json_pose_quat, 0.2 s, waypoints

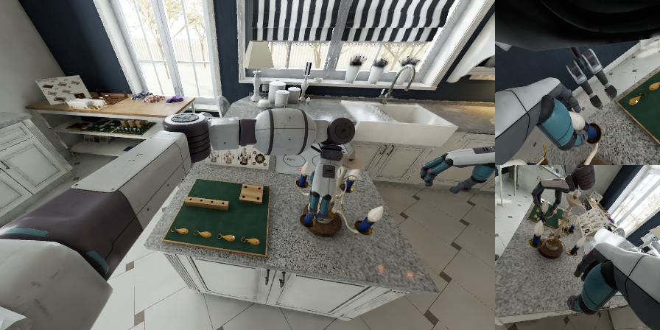R 665 -556 279, 0 0 -100, 38 93 -1, 46, tips 21 25 153, 30 91 154, 6 92 154. L 520 -127 226, -3 -1 -100, 100 -2 -3, 44, tips 22 -26 153, 30 -90 154, 6 -90 155. Base. Head 13 40. Camera 129 19 696, 75 17 -64, 22 -98 0
{"right": {"position": [0.665, -0.556, 0.279], "rotation": [0.001, -0.192, -0.981, 0.003], "gripper": 0.046, "thumb": [0.021, 0.025, 0.153], "index": [0.030, 0.091, 0.154], "middle": [0.006, 0.092, 0.154]}, "left": {"position": [0.520, -0.127, 0.226], "rotation": [0.008, -0.714, -0.700, 0.013], "gripper": 0.044, "thumb": [0.022, -0.026, 0.153], "index": [0.030, -0.090, 0.154], "middle": [0.006, -0.090, 0.155]}, "base": [0.000, 0.000, 0.000], "head": [0.219, 0.690]}

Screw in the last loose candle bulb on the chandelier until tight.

{"right": {"position": [0.666, -0.556, 0.278], "index": [0.029, 0.091, 0.155]}, "left": {"position": [0.520, -0.127, 0.227], "rotation": [-0.007, -0.676, -0.736, -0.008], "gripper": 0.043, "index": [0.030, -0.089, 0.154], "middle": [0.006, -0.090, 0.154]}, "head": [0.217, 0.690]}
